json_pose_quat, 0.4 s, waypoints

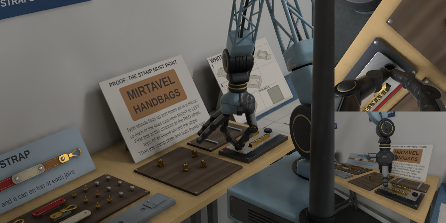R 535 -222 51, 1 1 -100, 75 66 1, 0, tips 0 -14 176, 30 126 155, 0 10 177, -30 126 155. Base. Camera -606 1072 809, 71 -61 -35, -67 -74 -6
{"arm": {"position": [0.535, -0.222, 0.051], "rotation": [0.002, 0.411, 0.912, 0.007], "gripper": 0.000, "thumb": [0.000, -0.014, 0.176], "index": [0.030, 0.126, 0.155], "middle": [0.000, 0.010, 0.177], "ring": [-0.030, 0.126, 0.155]}, "base": [0.000, 0.000, 0.000]}

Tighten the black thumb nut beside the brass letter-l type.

{"arm": {"position": [0.534, -0.224, 0.044], "rotation": [-0.002, 0.701, 0.713, 0.002], "thumb": [0.000, -0.012, 0.175], "index": [0.030, 0.126, 0.156], "middle": [0.000, 0.011, 0.178]}}
